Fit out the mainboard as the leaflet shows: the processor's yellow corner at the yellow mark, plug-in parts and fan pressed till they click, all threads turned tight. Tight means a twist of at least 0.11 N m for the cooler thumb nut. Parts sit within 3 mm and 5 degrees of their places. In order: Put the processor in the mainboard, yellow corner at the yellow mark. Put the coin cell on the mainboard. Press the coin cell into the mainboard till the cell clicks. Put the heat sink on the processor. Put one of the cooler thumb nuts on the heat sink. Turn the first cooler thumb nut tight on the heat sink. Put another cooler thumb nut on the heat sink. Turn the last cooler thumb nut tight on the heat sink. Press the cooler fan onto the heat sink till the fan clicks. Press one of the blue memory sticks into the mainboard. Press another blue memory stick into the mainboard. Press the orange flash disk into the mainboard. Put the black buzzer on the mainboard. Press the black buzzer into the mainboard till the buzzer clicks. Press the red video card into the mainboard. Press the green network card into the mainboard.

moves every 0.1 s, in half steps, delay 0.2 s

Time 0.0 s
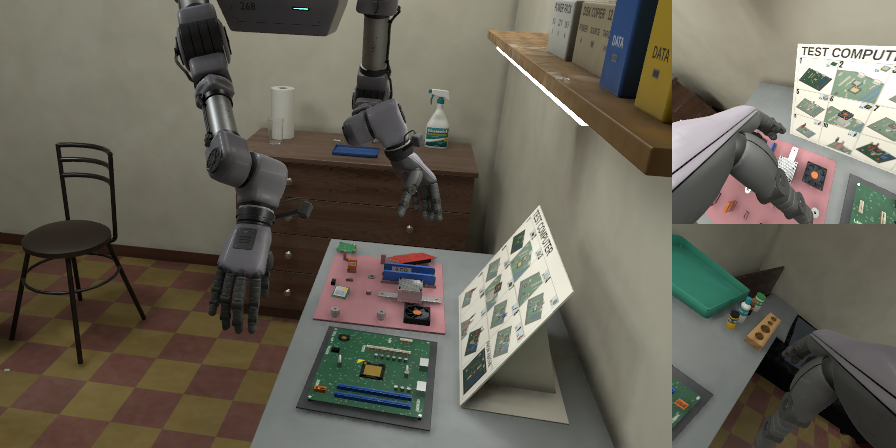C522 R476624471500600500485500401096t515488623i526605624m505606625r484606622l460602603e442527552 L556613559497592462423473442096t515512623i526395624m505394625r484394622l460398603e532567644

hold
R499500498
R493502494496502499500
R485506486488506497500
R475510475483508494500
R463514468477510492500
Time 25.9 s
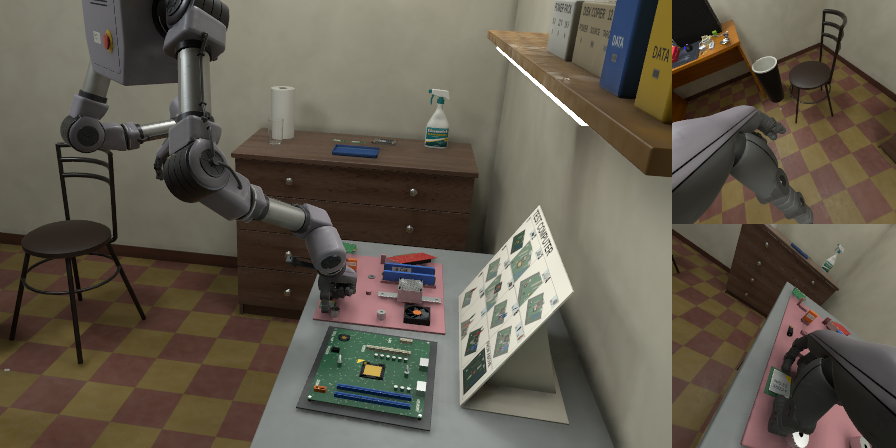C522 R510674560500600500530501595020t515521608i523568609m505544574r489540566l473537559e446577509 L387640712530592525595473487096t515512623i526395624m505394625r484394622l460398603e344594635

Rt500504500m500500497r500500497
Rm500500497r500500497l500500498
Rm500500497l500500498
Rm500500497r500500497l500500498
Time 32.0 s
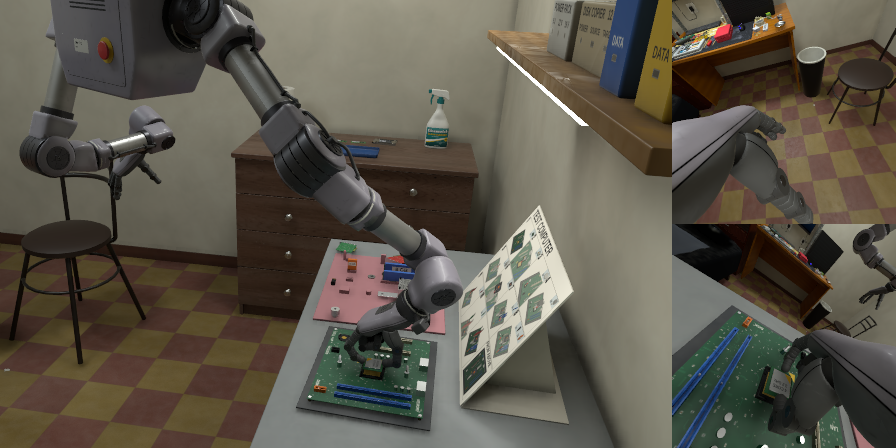C522 R530668495501600500407500536019t516522608i523569610m505545564r488542557l472539552e497565486 L367640667522592532596473512096t515512623i526395624m505394625r484394622l460398603e345594582

R500510500
R500508498
hold
hold
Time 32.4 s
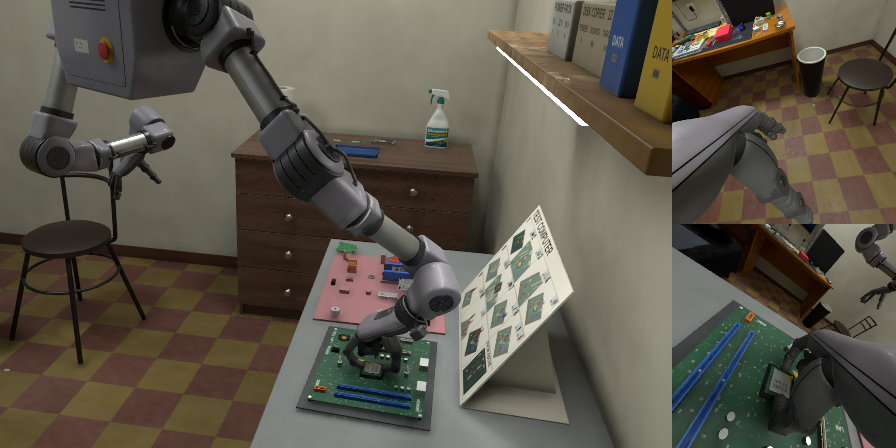C522 R530671495500600501407500536019t516522608i523569610m505545564r488542557l472539552e496568489 L367640667522592532596473512096t515512623i526395624m505394625r484394622l460398603e345594582

Rt501502499i500496499
Rt500501500i500499500
Rt500499500i500501500
hold
Rt500498500
Ri500502500
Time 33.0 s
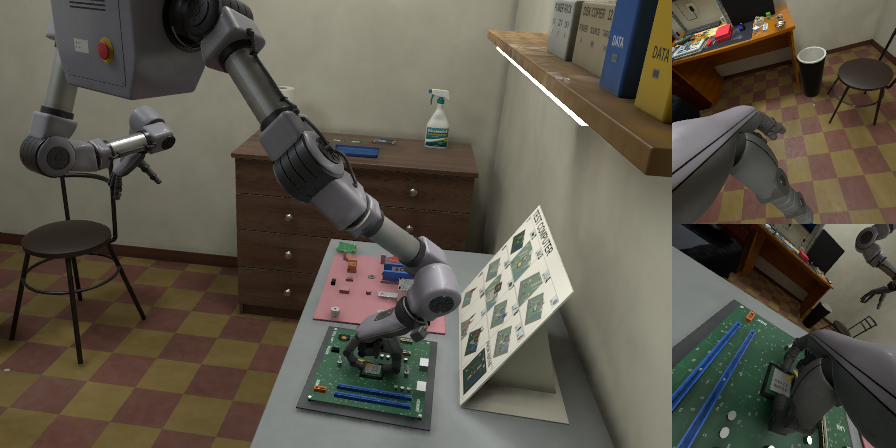C522 R530671495500600501407500536020t515522608i523569609m505545564r488542557l472539552e496568489 L367640667522592532596473512096t515512623i526395624m505394625r484394622l460398603e345594582

Rt500496500i500504500
Rt500494501i501508501m500499502r500499502l500499502
Rt500494501i501508501m500499505r500499505l500499504
Rt500495500i500507501m500499507r500498506l500499505
R500498500t500499500i500501500m500500506r500499506l500499505
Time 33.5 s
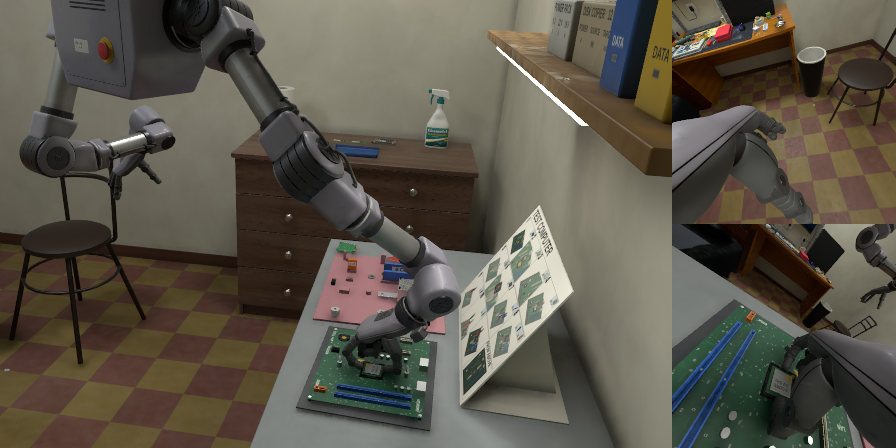C522 R530671495500600501407500536027t515518608i523574609m505544565r488542558l473539553e496568489 L367640667522592532596473512096t515512623i526395624m505394625r484394622l460398603e345594582

R502482500t500502500i500498500m500500505r500499504
R501464504500500498500r500500503
R503458536500500492500l500500501
R505462571499500487500
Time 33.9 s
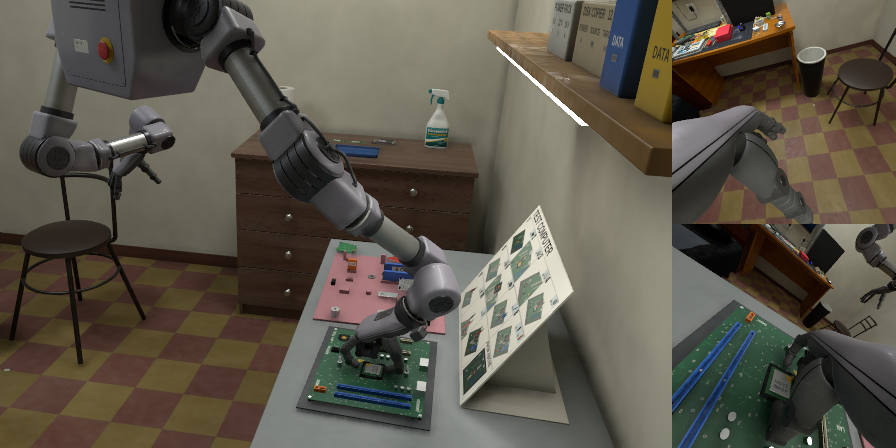C522 R530669495501600501407500536029t515516608i524577610m505544573r489540565l473537559e497563485 L367640667522592532596473512096t515512623i526395624m505394625r484394622l460398603e345594582

R506472609499500481500
R506482623500500477500
R506486631501500478500
R506490631503500478500
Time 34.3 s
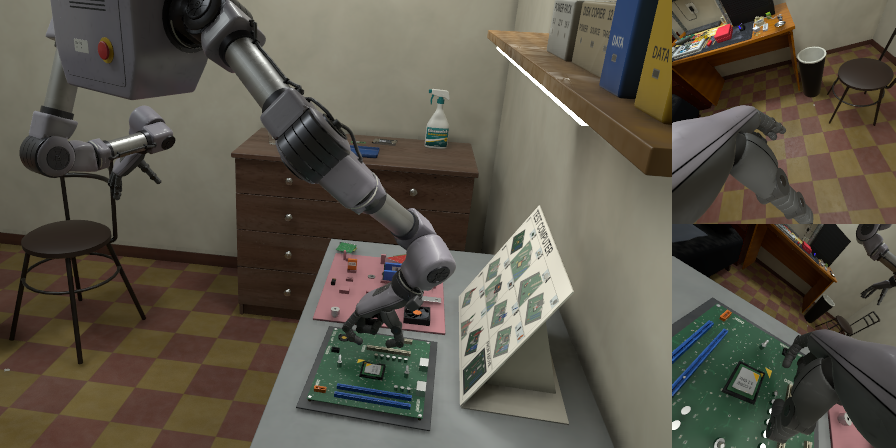C522 R532662511511599499407511536028t515517609i524576610m505544574r489540566l473538559e498556480 L367640667522592532596473512096t515512623i526395624m505394625r484394622l460398603e345594582

R508492632505500481500
R509492630506500485500
R511494630507498489500
R509496628510498494500
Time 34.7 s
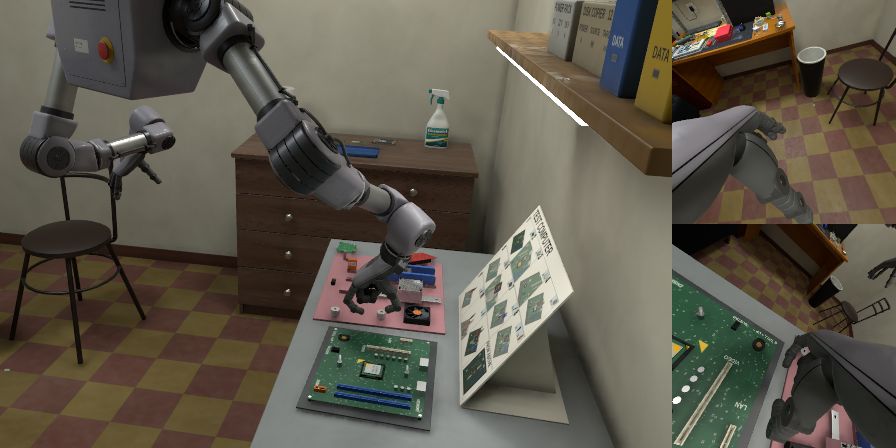C522 R534660538525597501410523536028t515517609i524576610m505544574r489540566l473538559e493569487 L367640667522592532596473512096t515512623i526395624m505394625r484394622l460398603e345594582

R507500628511498499500
R508500626510498500500
R509500628510498502500
R509500628509498506500
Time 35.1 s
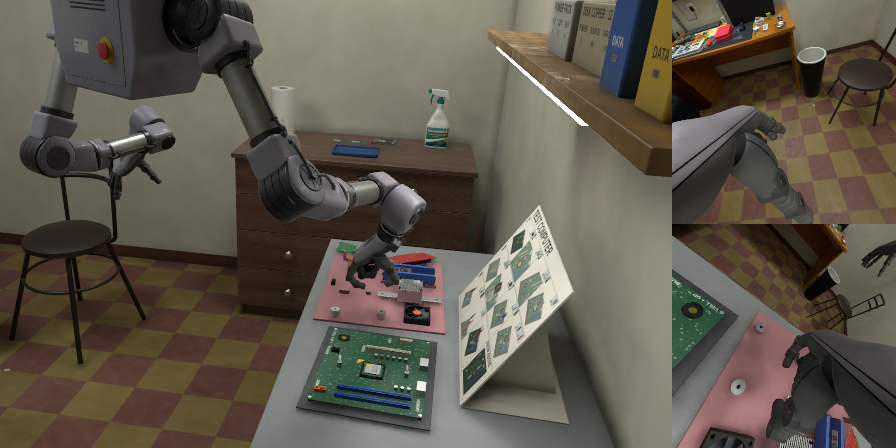C522 R536659565528596508410524537028t515517609i524576610m505544574r489540566l473538559e488586507 L367640667522592532596473512096t515512623i526395624m505394625r484394622l460398603e345594582

R508502624497500520500
R507502619485500535500
R505510594482500537500
R502520565484500531500
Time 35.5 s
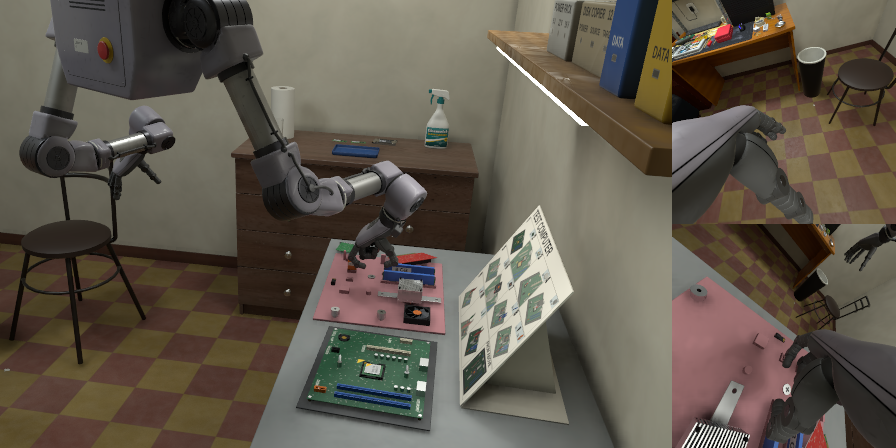C522 R538659590519598509408514536028t515517609i524576610m505544574r489540566l473538559e491592539 L366640667522592532596473512096t515512623i526395624m505394625r484394622l460398603e345594582

R498520526489500518500
hold
hold
hold
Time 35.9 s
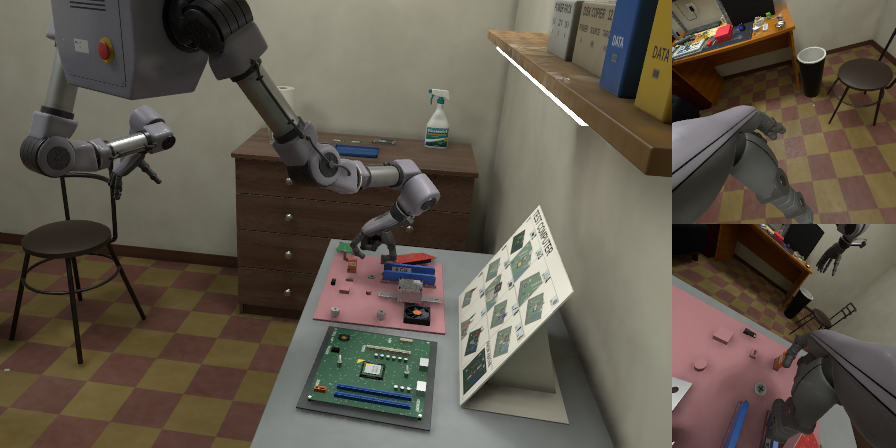C522 R537662602499600500406499535028t515517609i524576610m505544574r489540566l473538559e498586559 L367640667522592532596473512096t515512623i526395624m505394625r484394622l460398603e345594582

hold
hold
R498516493t500504500i500497500
R493530488t500506500i499495500
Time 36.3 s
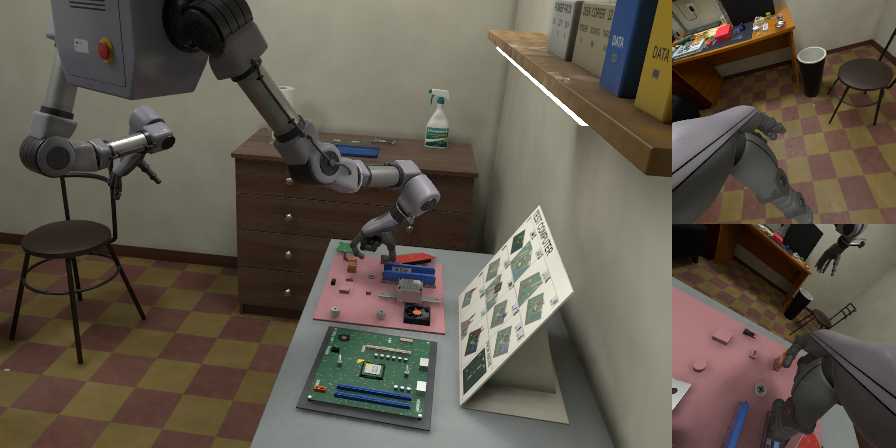C522 R537663602500600500406500535028t515517609i524576610m505544574r489540566l473538559e498586558 L367640667522592532596473512096t515512623i526395624m505394625r484394622l460398603e345594582

R491540485
R494540490t500504500i500496500
R499534496t500500499i500498499r500500499
R500526500t500498500i500499500r500499500
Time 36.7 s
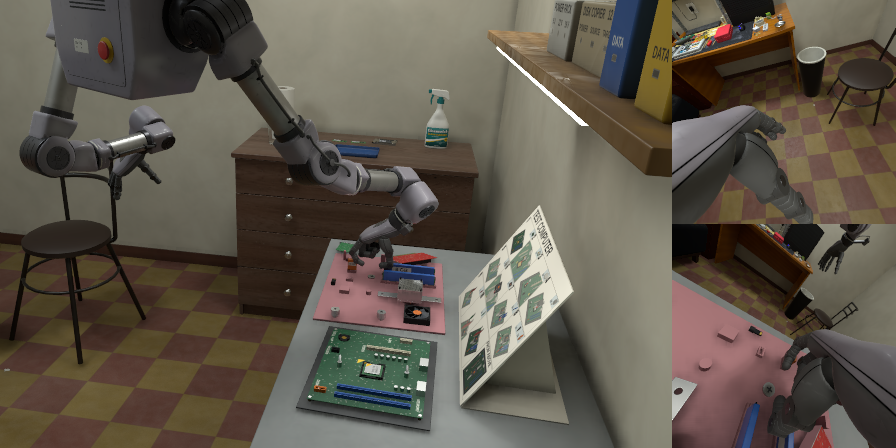C522 R536669599500600500407500536020t515522609i523571610m505544574r489540566l473538559e498585560 L367640667522592532596473512096t515512623i526395624m505394625r484394622l460398603e345594582

R500518500t500501500i500499500
R500512500t500501500i500498500r500499500
Rt500501500i500499500r500501500
Ri500499500
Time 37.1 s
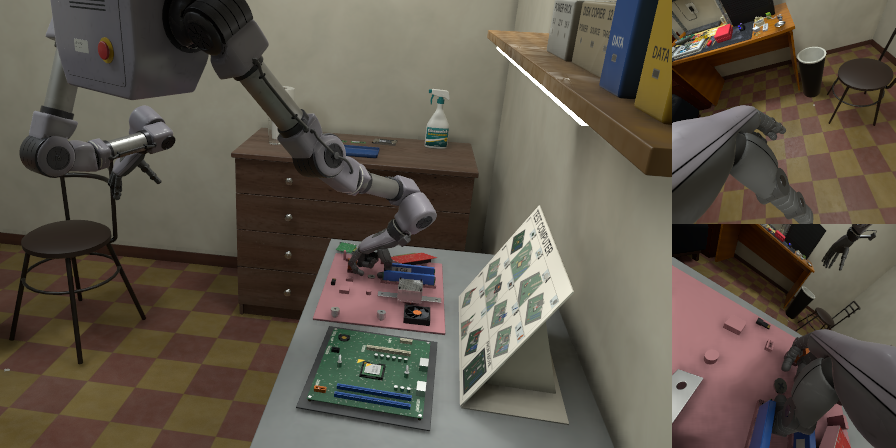C522 R536674599500600500407500535019t515523608i523569609m505544574r489540566l473538559e500582565 L367640667522592532596473512096t515512623i526395624m505394625r484394622l460398603e345594582

Rt500503499i500497499m500500498r500501498l500500498
Rm500500497r500500497
Rt500504500i500497500m500500497r500500497l500500497
Ri500498500m500500497r500500497
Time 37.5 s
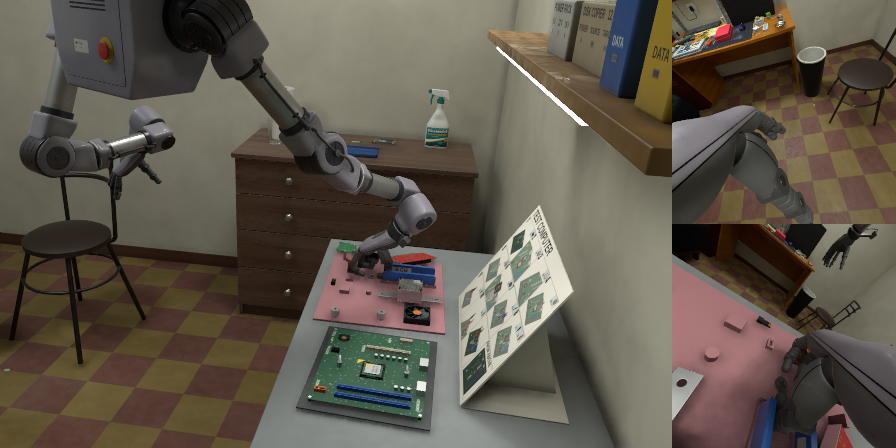C522 R536674599500600500406500535015t516525607i523566608m505544572r489541564l473538558e500582565 L367640667522592532596473512096t515512623i526395624m505394625r484394622l460398603e345594582

Ri500498500m500500497r500500497l500500498
R499498498t500502500i500498500m500500497l500500498
R498494500t500502500i500498500m500500497r500501497l500500498
R498490500t500503500i500497500m500500497l500501498
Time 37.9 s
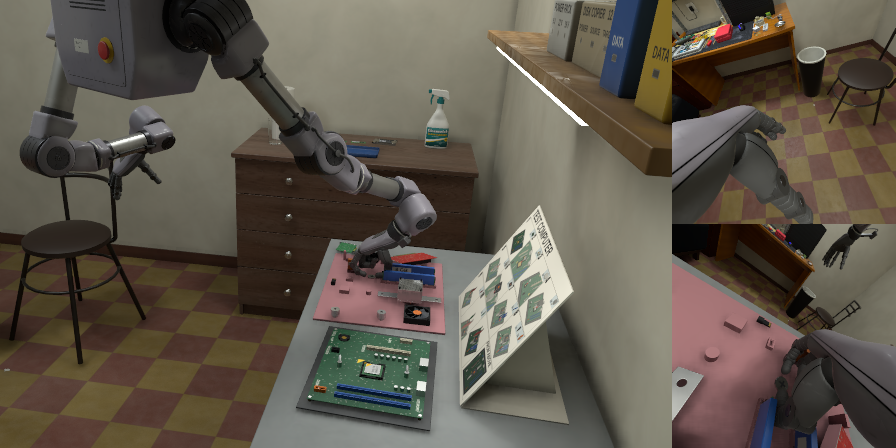C522 R536674599500600500407500535011t516528608i522564608m505544569r489540560l473538555e500582565 L367640667522592532596473512096t515512623i526395624m505394625r484394622l460398603e345594582

R502486500m500500497r500501498l500501498
R500484498t500501501i500499501m500500508r500499507l500500505
R500482500t500503501i500497502l500499506
R500470500i500497501r500499507
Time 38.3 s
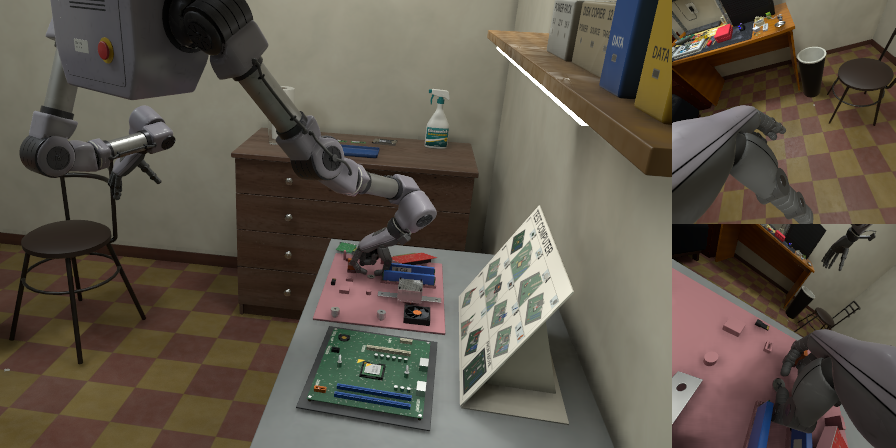C522 R536671599500600500406500535007t516531608i522561608m505543567r488541559l473538554e498585561 L367640667522592532596473512096t515512623i526395624m505394625r484394622l460398603e345594582

R500470500t500504500i500495500
R500482500t500504500i500495500
Ri500495500
Rt500503500i500495500
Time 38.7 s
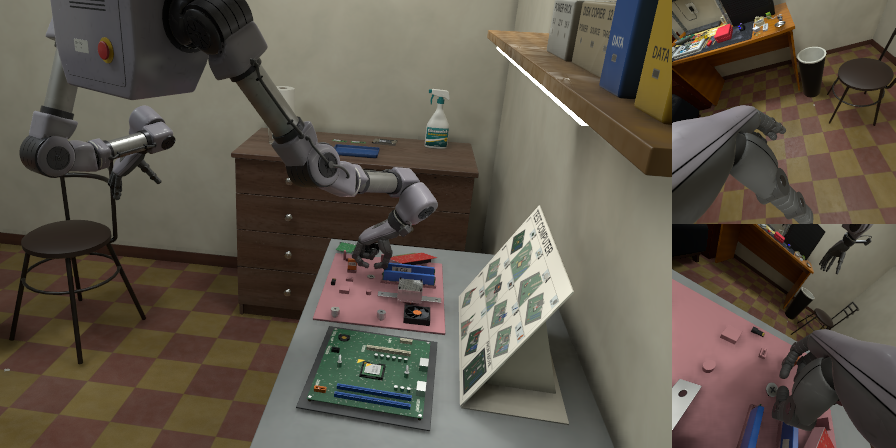C522 R536667599500600500407500536001t516534609i522556610m505544575r489540566l473537559e497587557 L367640667522592532596473512096t515512623i526395624m505394625r484394622l460398603e345594582

R500500500t500503500i500495500
R500490500t500498500i501506500
R501468504t500493500i501511500
R502462509t499489500i501514500
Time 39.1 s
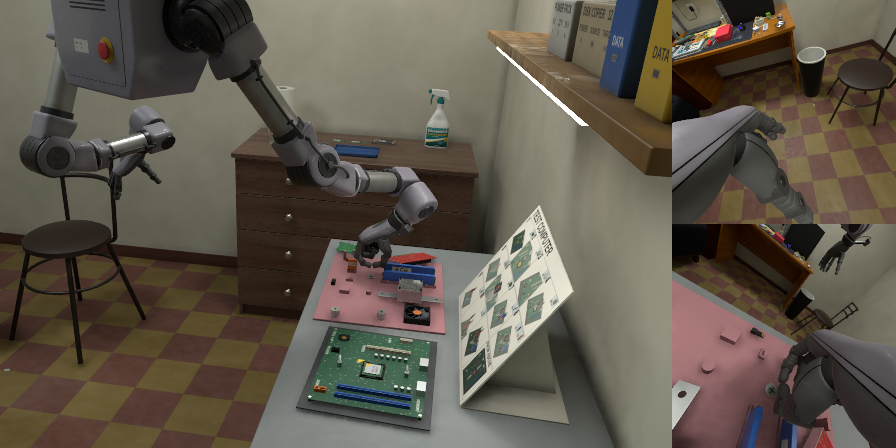C522 R536666599500600500406500535000t516537609i521552610m505544575r489540566l473537559e497587557 L367640667522592532596473512096t515512623i526395624m505394625r484394622l460398603e345594582

R502486515t499489501i501512500
R504508517
R503510513t500496500
R501504504i500501500
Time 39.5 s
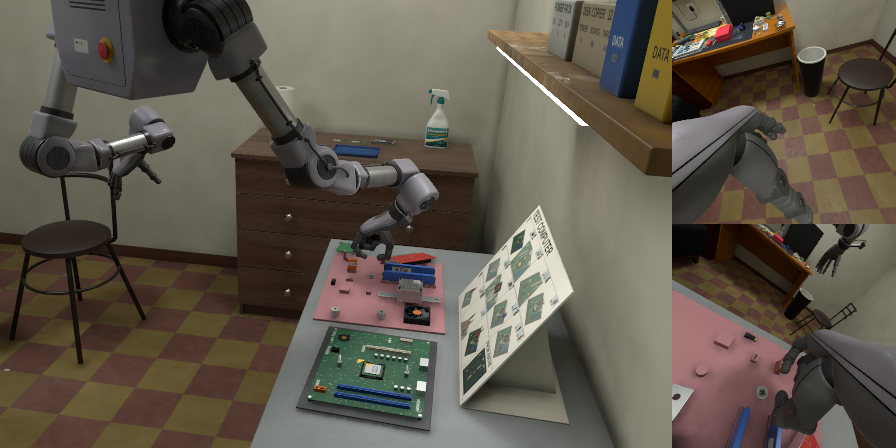C522 R536662602500600500407500536016t515525609i523568610m505544575r489540566l473537559e497587558 L367640667522592532596473512096t515512623i526395624m505394625r484394622l460398603e345594582

hold
hold
R498514493
R495528486
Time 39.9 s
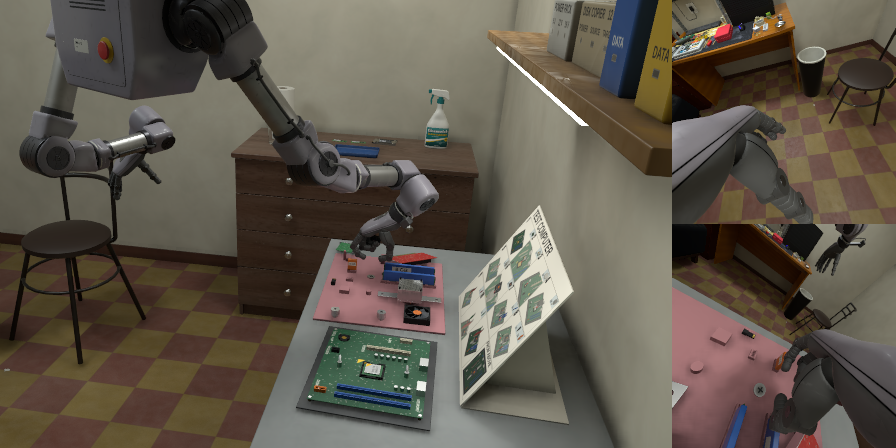C522 R536663602500600500407500536018t515524609i523569610m505544575r489540566l473537559e497586559 L367640667522592532596473512096t515512623i526395624m505394625r484394622l460398603e345594582

R494538484
R495540488
R498536493
R500528498
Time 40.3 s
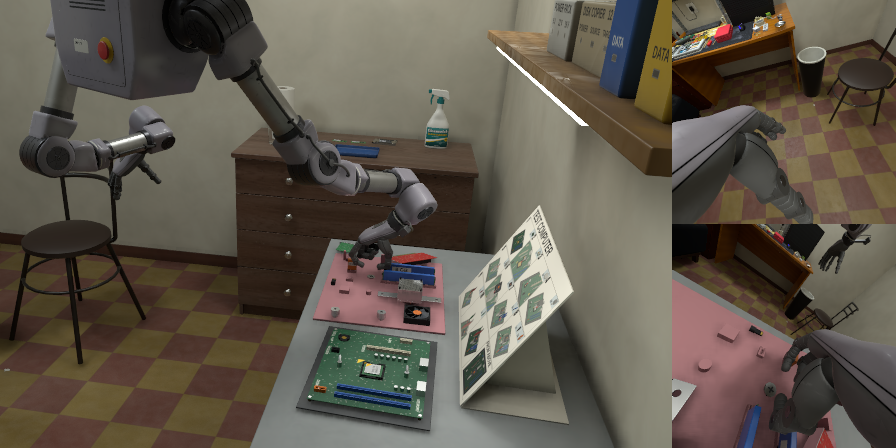C522 R535670599500600500407500536018t515524609i523569610m505544575r489540566l473537559e498586560 L367640667522592532596473512096t515512623i526395624m505394625r484394622l460398603e345594582

R500518500
R500510500
hold
hold
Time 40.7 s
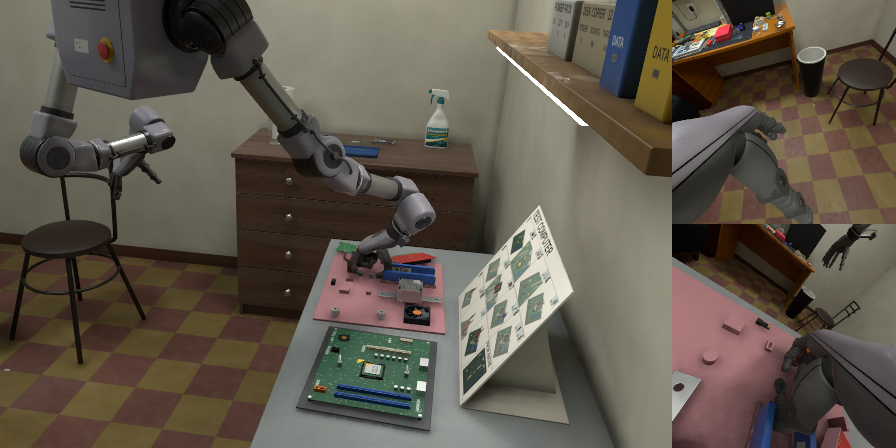C522 R535674599500600500406500535018t515524608i523569609m505544575r489540566l473537559e499583564 L367640667522592532596473512096t515512623i526395624m505394625r484394622l460398603e345594582

R498504500t500501500
Rt500504500i499496500
Rt500505500
Ri499496501
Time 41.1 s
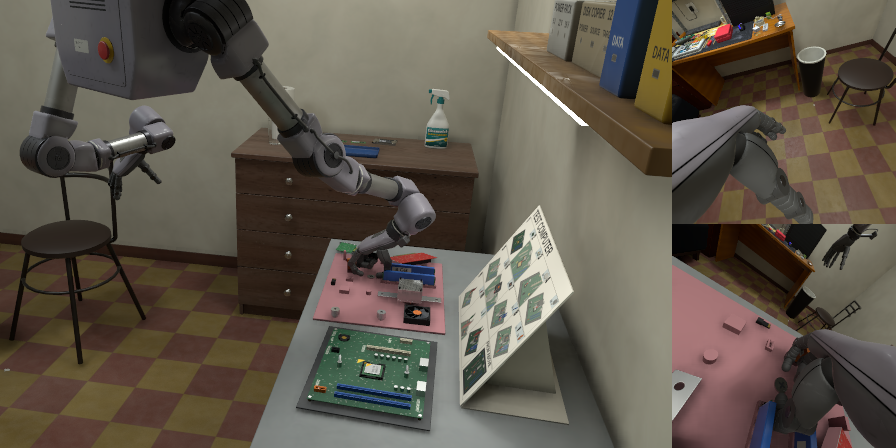C522 R535674599500600500406500535016t515525608i523569609m505544575r489540566l473537559e500583564 L367640667522592532596473512096t515512623i526395624m505394625r484394622l460398603e345594582

Ri499496501
Ri499496501
Rt500501501i499496501
Rt500502500i499496500
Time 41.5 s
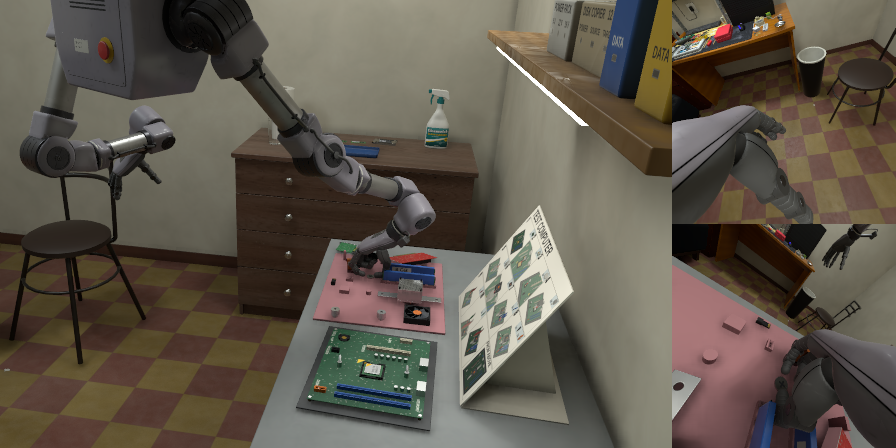C522 R535674599500600500406500535009t515529608i522563609m505544575r489540566l473537559e500583564 L367640667522592532596473512096t515512623i526395624m505394625r484394622l460398603e345594582

Rt500503500i499495500
Rt500503500
Rt500501500i500499500m500500499r500500499
Rt501503499i500497498m500500497r500500497l500500498
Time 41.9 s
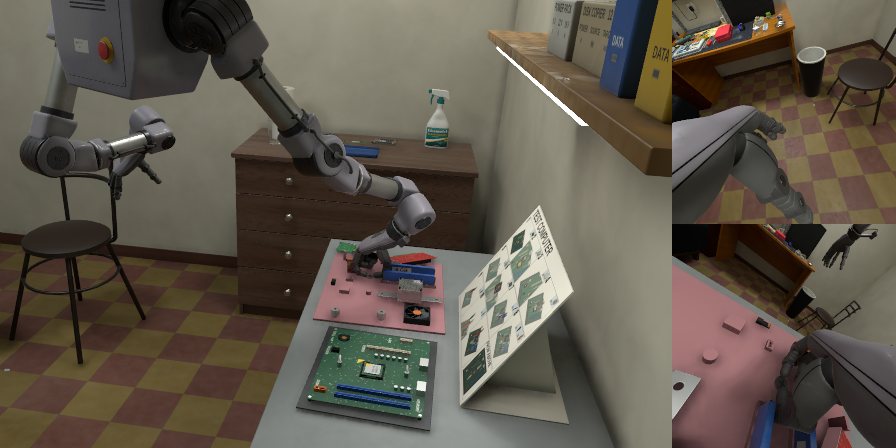C522 R535674599500600500406500535006t515530608i522559609m505544575r489540566l473537559e500583564 L367640667522592532596473512096t515512623i526395624m505394625r484394622l460398603e345594582

hold
Rt501504499i500496498m500500497r500500497l500500497
Rm500500497r500500497
hold
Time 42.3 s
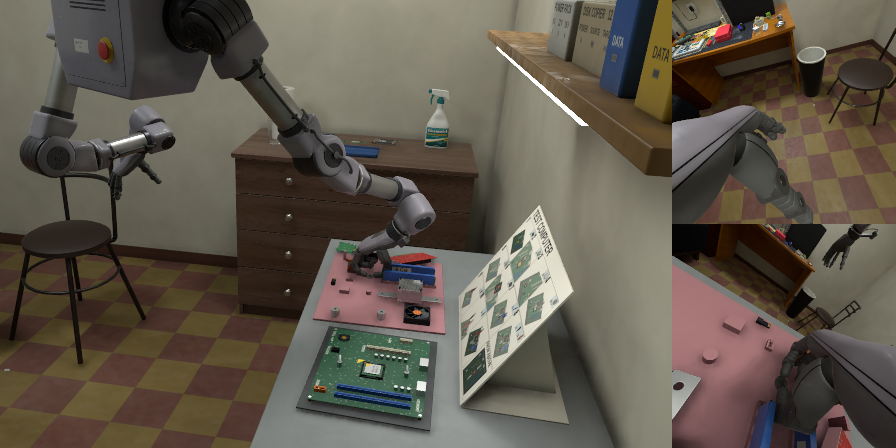C522 R535674599500600500406500535006t515530608i522559609m505544572r489540563l473537557e500583564 L367640667522592532596473512096t515512623i526395624m505394625r484394622l460398603e345594582

Ri500496499m500500497r500500497l500500498
hold
R499500498m500500497r500501497l500500498
R499496498
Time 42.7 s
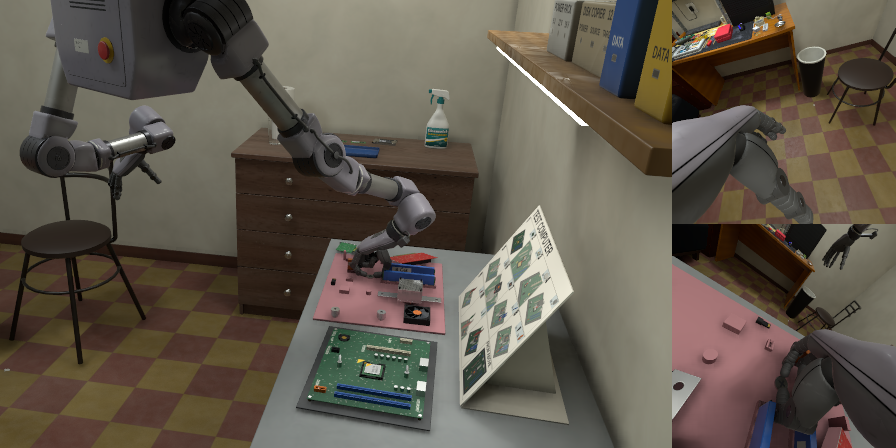C522 R535674599500600500406500535006t515530608i522559609m505544568r489540560l473537555e500583564 L367640667522592532596473512096t515512623i526395624m505394625r484394622l460398603e345594582

R499492498m500500497l500501498
R500490500m500501498r500501499
R500486500
R502482500
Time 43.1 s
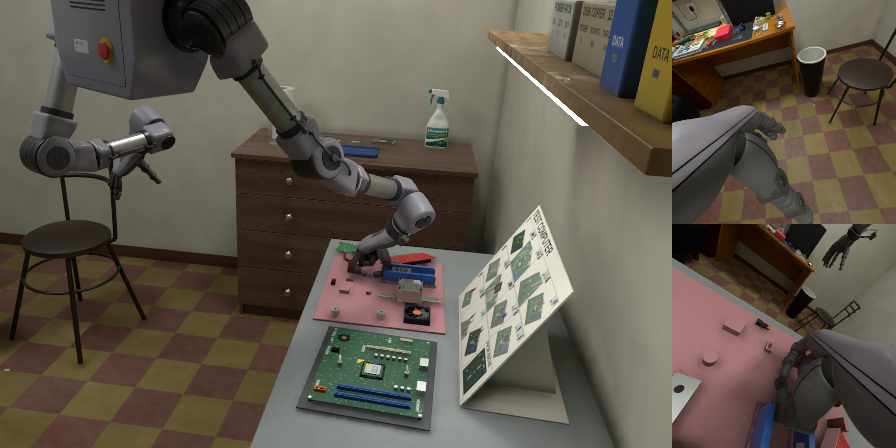C522 R535673599500600500407500535006t515530608i522559609m505544565r488541558l473538553e498584562 L367640667522592532596473512096t515512623i526395624m505394625r484394622l460398603e345594582

R500472498l500501499
R500462498
R495460480504498493500
R487466453509498482500
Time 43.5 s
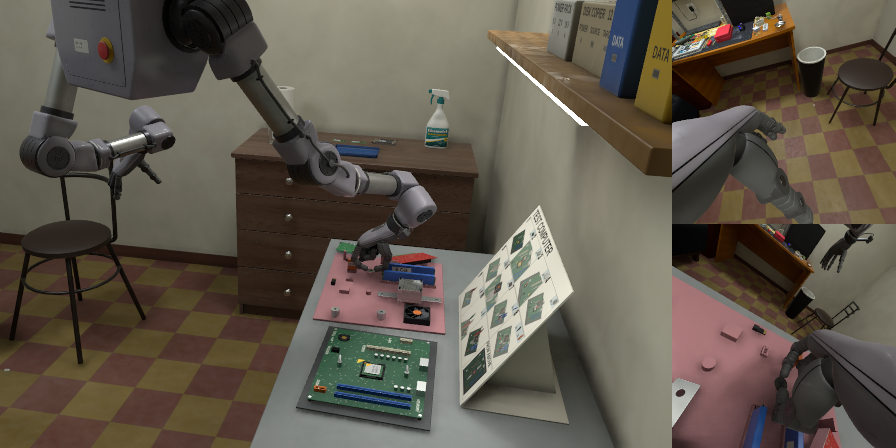C522 R535667599500600500407500536007t515530608i522559609m505545564r488542557l473539552e496587557 L367640667522592532596473512096t515512623i526395624m505394625r484394622l460398603e345594582

R474476421511496474500
R467488393513494466500
R463496375512494468500
R460500364504492476500
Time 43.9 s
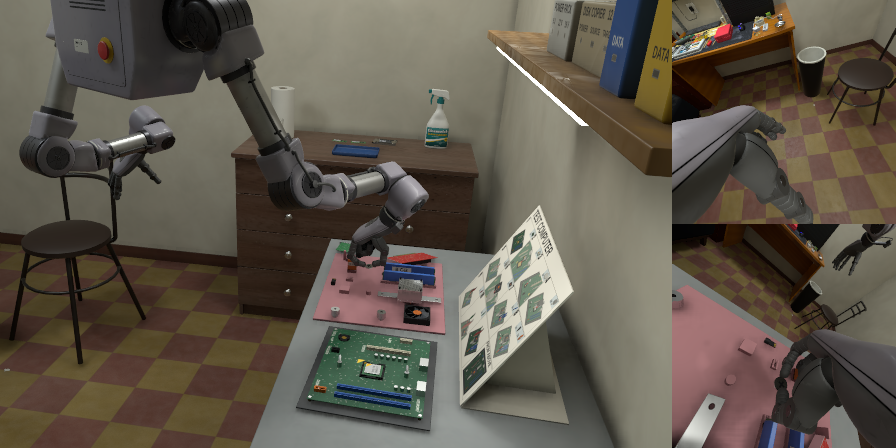C522 R532661585518598507407514533007t515530608i522559609m505545564r488542557l472539552e486593530 L367640667522592532596473512096t515512623i526395624m505394625r484394622l460398603e345594582

R465500368495494488500
R469502369489494495500
R470502367486494505500
R470504367488494516500
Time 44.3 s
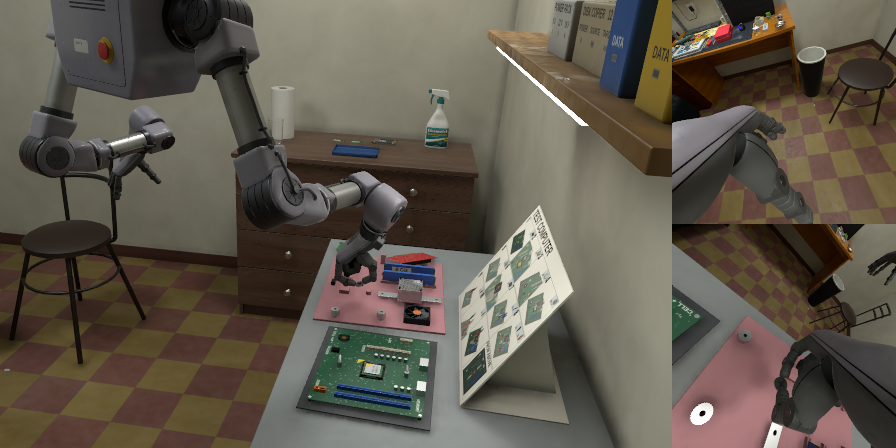C522 R525661558529596506408526529007t515530608i522559609m505545564r488542557l472539552e481584497 L367640667522592532595473512096t515512623i526395624m505394625r484394622l460398603e345594582

R474506372491494527500
R479512377495494538500
R483520397496494540500
R490530442498496526500
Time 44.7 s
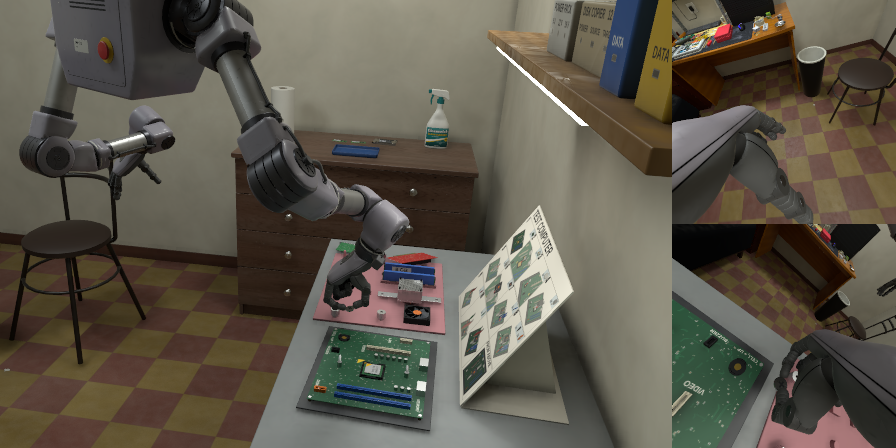C522 R518663531512599501403512523007t515530608i522559609m505545564r488542557l472539552e488568483 L367640667522592531595473512096t515512623i526395624m505394625r484394622l460398603e345594582

R493532480499498512500
R496522499
hold
hold
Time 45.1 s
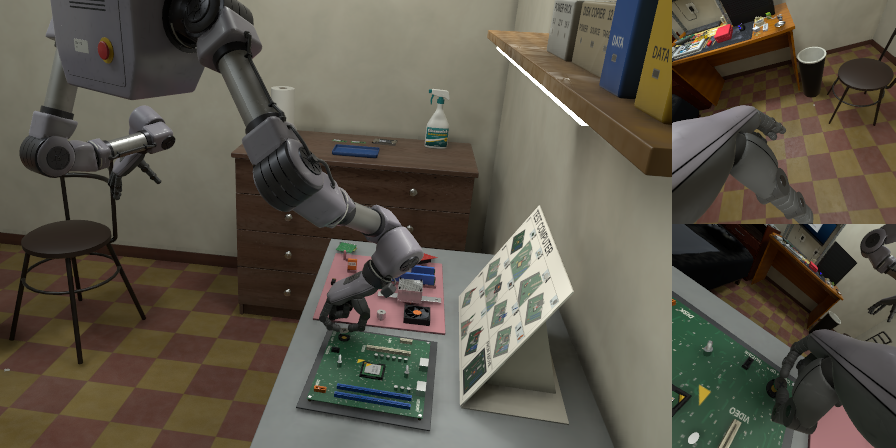C522 R516668523500600500402500521007t515530608i522559609m505545564r488542557l472539552e488571486 L366640667522592532596473512096t515512623i526395624m505394625r484394622l460398603e345594582

hold
R500506500
R500512500
R500514500
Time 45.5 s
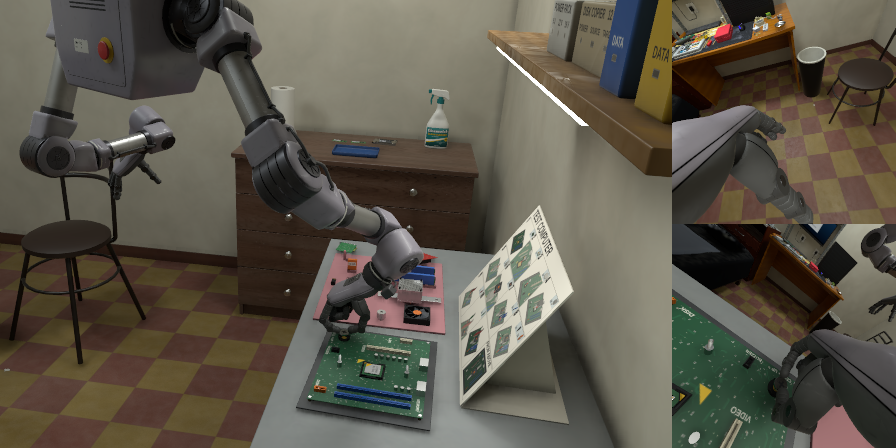C522 R516669523500600500402500521007t515530608i522559609m505545564r488542557l472539552e488572487 L367640667522592532596473512096t515512623i526395624m505394625r484394622l460398603e345594582

R500510500
hold
hold
Rt500503499i500497499
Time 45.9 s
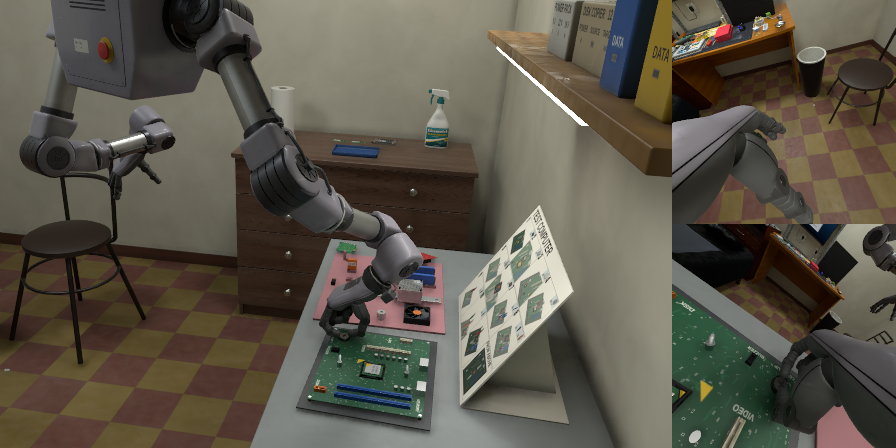C522 R516671523500600500402500521007t515530608i522559609m505545564r488542557l472539552e487574488 L367640667522592532596473512096t515512623i526395624m505394625r484394622l460398603e345594582

Rt500501500i500499500
Rt500499500i500501500
hold
Rt500498500i500502500
hold
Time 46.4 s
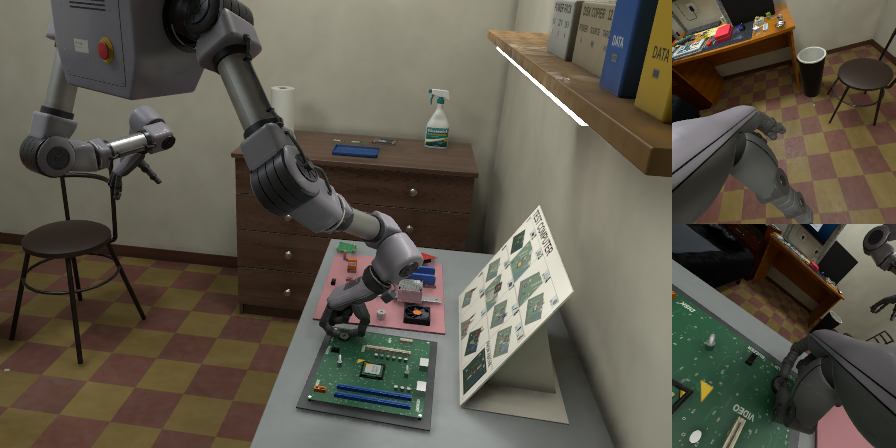C522 R516671523500600500402500521007t515530608i522559609m505545564r488542557l472539552e487574488 L367640667522592532596473512096t515512623i526395624m505394625r484394622l460398603e345594582

Rt500496500i500504500
Rt500493501i501508501m500499503r500499503l500499502
Rt500493501i501509501m500499505r500499505l500499505
Rt500497500i500504500m500500506r500499506l500498505
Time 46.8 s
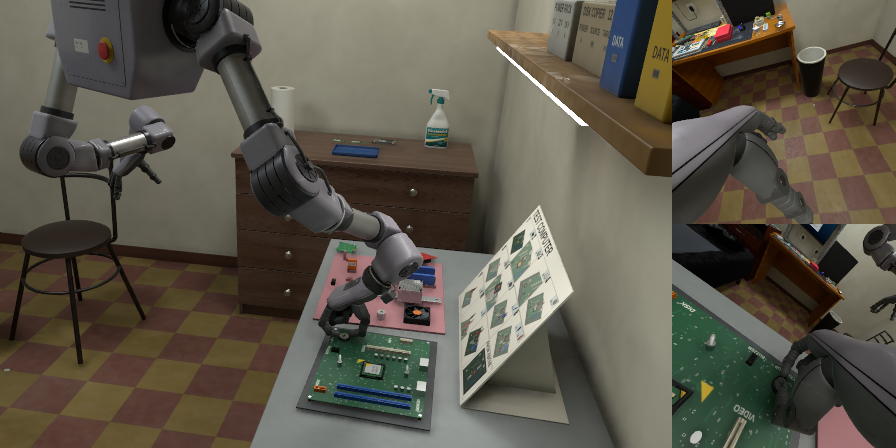C522 R516671523500600500402500521013t515526608i522564609m505545565r488542558l473539552e487574488 L367640667522592532596473512096t515512623i526395624m505394625r484394622l460398603e345594582

Rt500501500m500500506r500499505l500499505
R500494500t500503500m500500505r500499504
R504488501i500499500l500500502
R517488498
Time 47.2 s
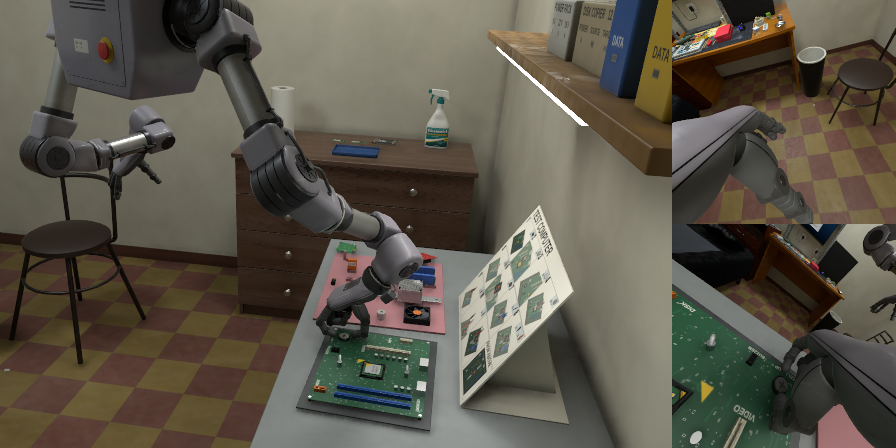C522 R516670523500600500402500521017t515524608i523568609m505544573r489540565l473537558e487574488 L367640667522592532596473512096t515512623i526395624m505394625r484394622l460398603e345594582

R531496500l500500501
R529504501
R516510502
R502512499
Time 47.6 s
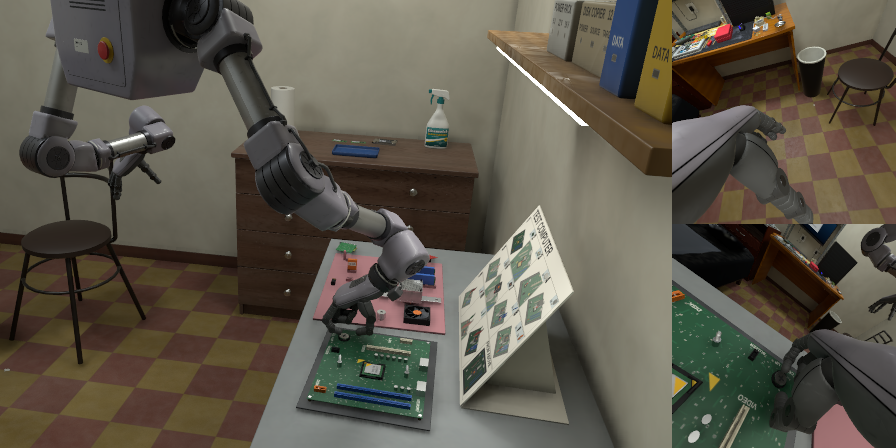C522 R521669523500600500402500521015t515526608i523567610m505544574r489540566l473537559e490574490 L367640667522592532596473512096t515512623i526395624m505394625r484394622l460398603e345594582

R498514500
R496514499
R496516499
Ri500502503
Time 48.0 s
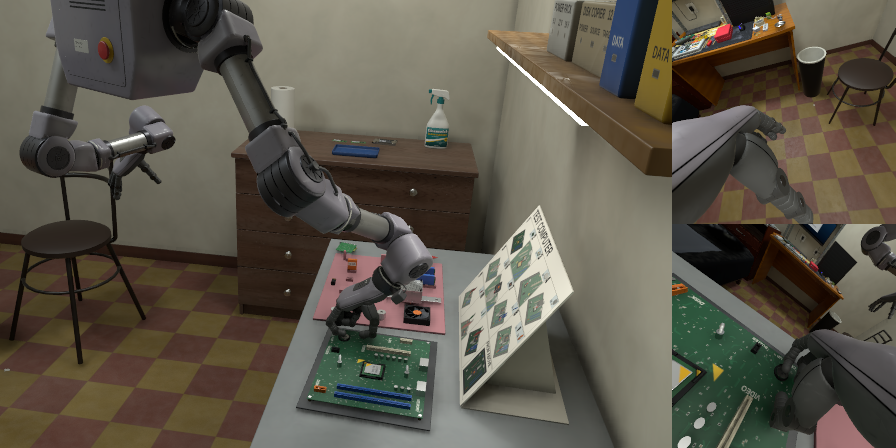C522 R521671523500600500402500521014t515526608i523566607m505544574r489540566l473537560e489576492 L367640667522592532596473512096t515512623i526395624m505394625r484394622l460398603e345594582

R499512498
Ri500503505
Ri500503506
R499510498i500504507
R500500498
R505486497i500505507
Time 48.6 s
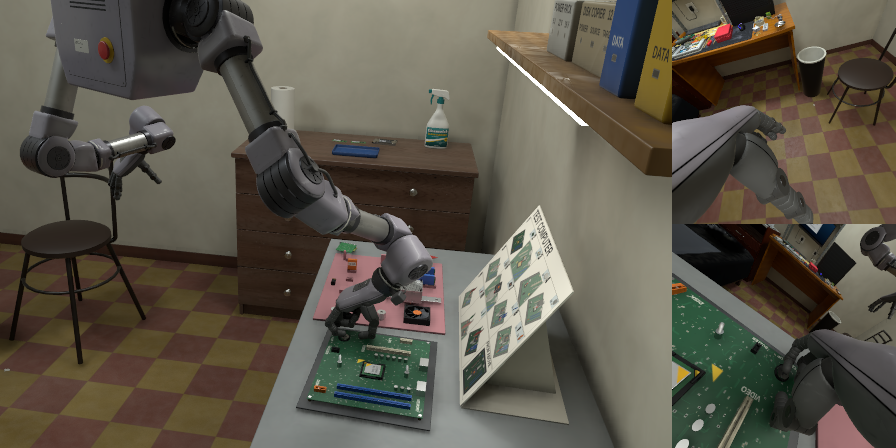C522 R521671523499600500402499521014t515526608i523565607m505544574r489540566l473537560e489576492 L367640667522592532596473512096t515512623i526395624m505394625r484394622l460398603e345594582

R506468500500502498500i500505505
R506454508501508496500i500504502
R522450534504532493500i500499497
R540454562505556487500i500497496
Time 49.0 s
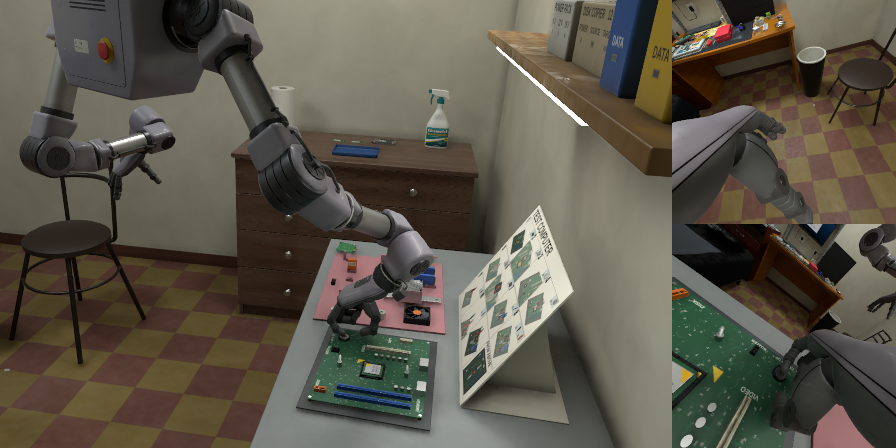C522 R522667523500600500402500522016t515526608i523570614m505544574r489540566l473537560e492570487 L367640667522592532596473512096t515512623i526395624m505394625r484394622l460398603e345594582

R552460581506572485500
R553464585506576483500
R553468585506576483500
R552468581506572483500
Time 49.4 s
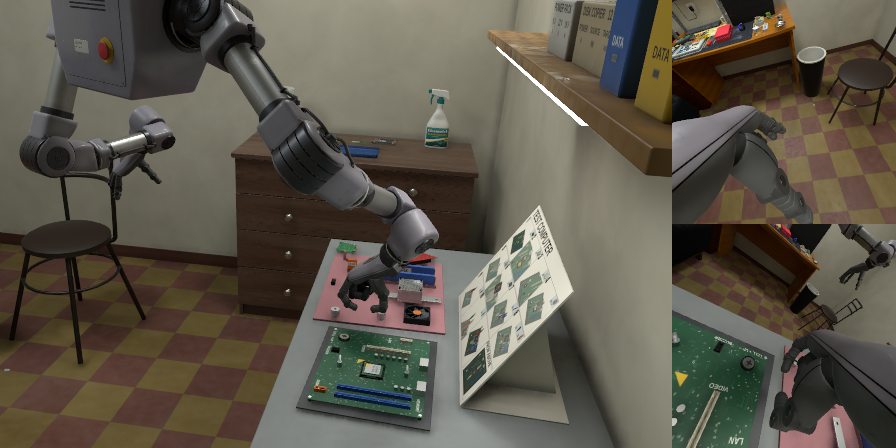C522 R531658536509600500419508558015t515525608i523567610m505544574r489540566l473537560e498559483 L367640667522592532595473512096t515512623i526395624m505394625r484394622l460398603e345594582

R538476561507554487500
R526484544506536491500
R514494520503518495500
hold
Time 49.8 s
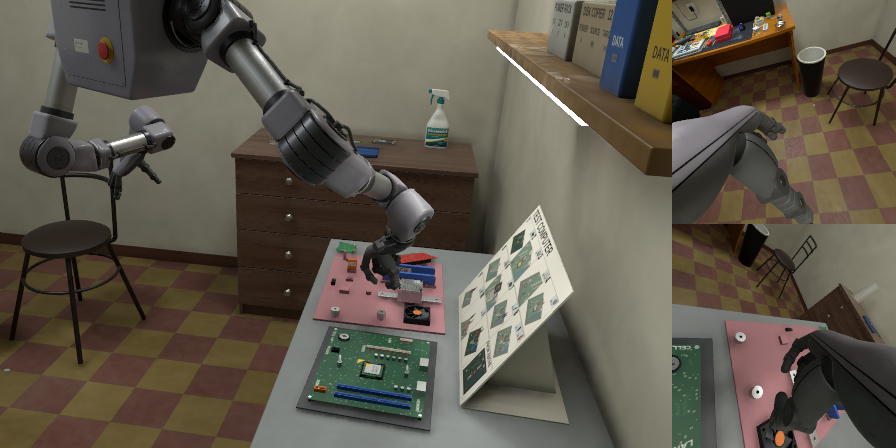C522 R540652550519598497453511587015t515525608i523567610m505544574r489540566l473537560e498558482 L367640667522592532596473512096t515512623i526395624m505394625r484394622l460398603e345594582

R500500500
hold
hold
Rt500498504i500504506m500500505
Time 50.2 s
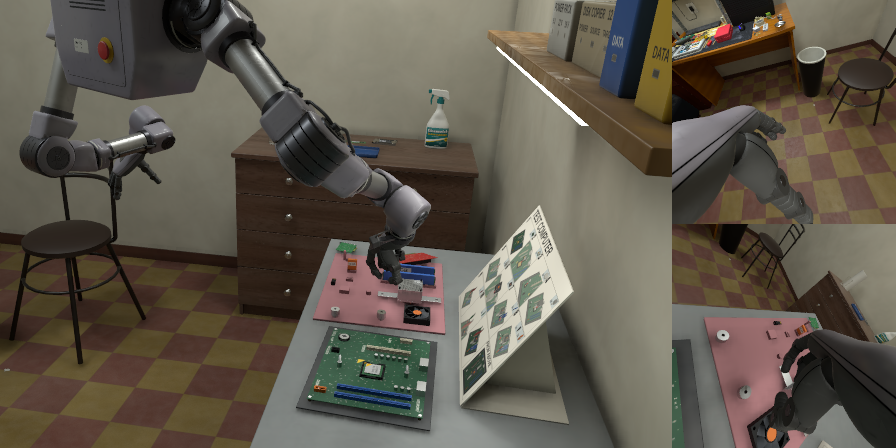C522 R541651552520598497458511590015t515526608i523567610m505544574r489540566l473537560e498558482 L367640667522592532596473512096t515512623i526395624m505394625r484394622l460398603e345594582

Rt500488512i501516514m500504523
Rt500474515i502529514m500527543
Rt500468510i503529508m500552544
Rt500476504i502521501m500555527
Ri501510499m500538508
